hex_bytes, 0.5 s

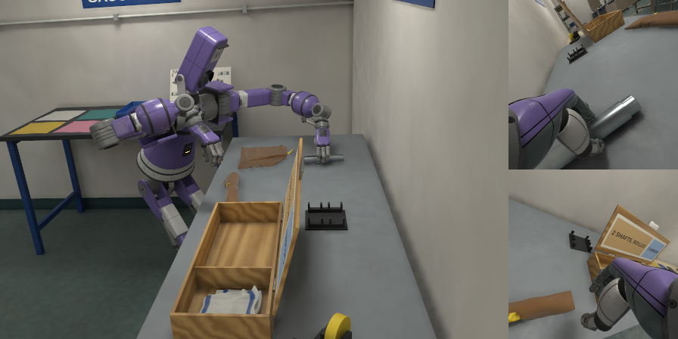R -190 583 1596, 0 100 1, 75 1 -66, 39, tips 15 19 124, 21 74 125, 4 74 125, -12 75 122. L 247 751 1981, -5 100 0, 1 0 100, 25, tips 16 -26 124, 20 -66 126, 4 -67 125, -13 -67 121. Base. Camera 1628, -2 37 93, 100 6 0

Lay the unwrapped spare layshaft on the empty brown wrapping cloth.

80080080080080080096D8008008008008008008008008008008008007FF7FE836800800800B387F599288C8086D685B7FE78C8257FC7B980D800800800
